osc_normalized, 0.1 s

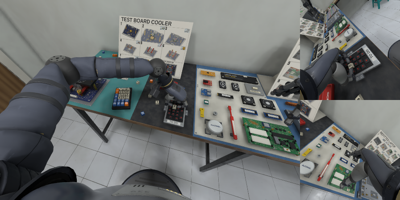R 400 -370 1037, 1 0 -100, 98 -17 1, 96, tips 15 -12 123, 21 106 124, 4 106 125, -13 107 122, -28 104 102. L 463 -57 872, 0 0 -100, 12 99 0, 11, tips 18 -29 107, 18 -64 108, 7 -44 67, -10 -41 58, -22 -40 53. Base. Camera 125 12 1335, 61 10 -78, 16 -99 0

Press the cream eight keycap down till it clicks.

[0.000, 0.000, 0.000, 0.000, 0.000, 0.000, -1.00, 0.000, 0.000, 0.000, 0.000, 0.000, 0.000, 0.000, 0.000, 0.000, 0.000, 0.000, 0.000, 0.000, 0.000, 0.000, 0.007, 0.045, 0.030, 0.058, -0.012, 0.000, 0.50, 0.000, 0.000, 0.000, 0.000, 0.000, 0.000, 0.000, 0.002, 0.008, 0.000, 0.000, 0.000, 0.000, 0.000, 0.000, 0.000, 0.000, 0.000]
